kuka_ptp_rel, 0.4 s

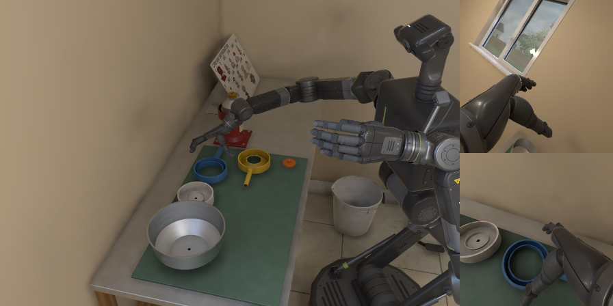R joints 56 53 -56 79 59 -45 56, 623 -335 83, 17 43 -88, 92 -38 -1, 96, tips 15 -36 107, 21 129 107, 4 130 108, -13 131 104, -31 125 83. L joints 52 64 11 126 65 -64 95, 416 309 601, 66 -75 -10, -72 -59 -36, 96, tips 15 12 123, 21 -106 124, 4 -106 125, -13 -107 122, -28 -104 102. Torso joints 298. Base. Camera 718 999 1064, -10 -80 -59, -99 15 -3

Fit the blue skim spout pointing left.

R: PTP_REL {A1 -0.35, A2 -0.56, A3 -0.08, A4 -0.41, A5 -0.58, A6 0.60, A7 0.27}
